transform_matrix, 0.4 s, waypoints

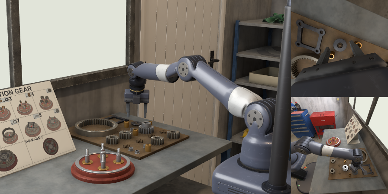R 756 -168 64, 12 -16 -98, -80 -60 0, 66. Base. Camera -532 1415 673, 60 -76 -25, -78 -62 2
matrix: 0.584 -0.803 0.122 0.756 -0.786 -0.596 -0.162 -0.168 0.203 -0.001 -0.979 0.064; gripper: 0.066
base: 0.000 0.000 0.000

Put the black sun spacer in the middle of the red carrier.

matrix: 0.578 -0.807 0.122 0.757 -0.790 -0.590 -0.166 -0.167 0.206 -0.001 -0.979 0.034
